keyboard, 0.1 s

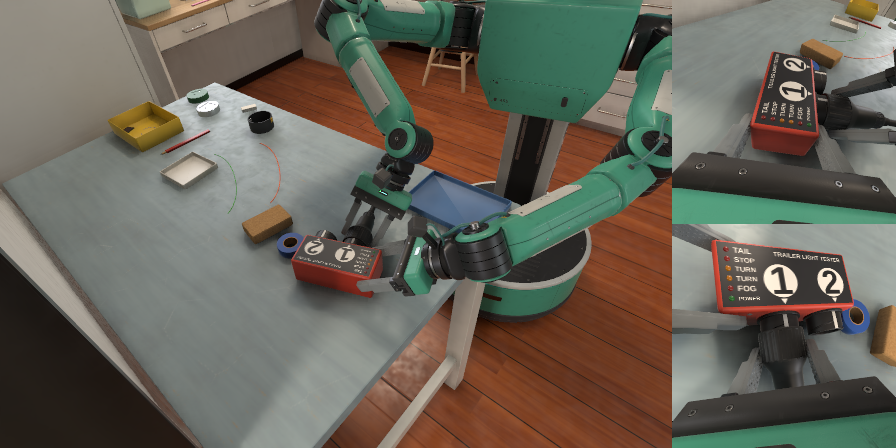R -14 595 586, -51 79 -34, -85 -40 34, 54. L 5 585 489, -82 47 32, 36 0 93, 75. Camera 1429, -7 69 72, 99 11 0

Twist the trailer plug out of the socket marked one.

R> x10 L> x10
